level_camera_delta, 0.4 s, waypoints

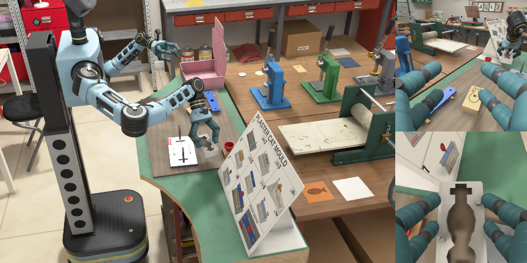R 14 938 1296, 23 77 -59, -93 0 -37, 44, tips 19 -30 131, 19 30 131, -19 34 131, -19 -34 132. L -135 806 1829, 71 7 -70, -70 -3 -71, 42, tips 19 29 131, 19 -29 131, -19 -29 131, -19 29 131. Base. Camera 1903, -1 57 82, 100 2 0

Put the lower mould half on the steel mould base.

R500500499500500500501t500500500i500500500m500458484r500542485 L500500499500500500499t500500499i500500500m500500500r500500500 B500489500
